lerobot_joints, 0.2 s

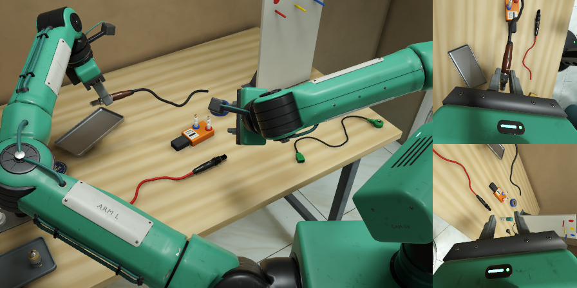R joints 128 -7 -93 101 -107 73 -159, 469 245 1054, 71 31 -63, 67 -3 74, 42. L joints -45 117 52 69 124 -95 -60, 600 552 1014, 7 -30 -95, -90 -43 6, 20. Torso joints 457. Camera -272 295 1673, 73 -1 -68, -1 -100 0
{"right_j1.pos": 128.2, "right_j2.pos": -7.1, "right_j3.pos": -92.8, "right_j4.pos": 100.9, "right_j5.pos": -106.6, "right_j6.pos": 73.2, "right_j7.pos": -159.3, "right_grip.pos": 38, "left_j1.pos": -44.9, "left_j2.pos": 117.0, "left_j3.pos": 52.0, "left_j4.pos": 69.3, "left_j5.pos": 123.5, "left_j6.pos": -94.7, "left_j7.pos": -60.5, "left_grip.pos": 18, "t1.pos": 456.7}

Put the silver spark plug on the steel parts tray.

{"right_j1.pos": 128.2, "right_j2.pos": -7.0, "right_j3.pos": -92.8, "right_j4.pos": 101.0, "right_j5.pos": -106.6, "right_j6.pos": 73.2, "right_j7.pos": -159.3, "right_grip.pos": 38, "left_j1.pos": -47.7, "left_j2.pos": 118.1, "left_j3.pos": 50.6, "left_j4.pos": 63.8, "left_j5.pos": 122.8, "left_j6.pos": -90.3, "left_j7.pos": -57.3, "left_grip.pos": 0, "t1.pos": 456.7}
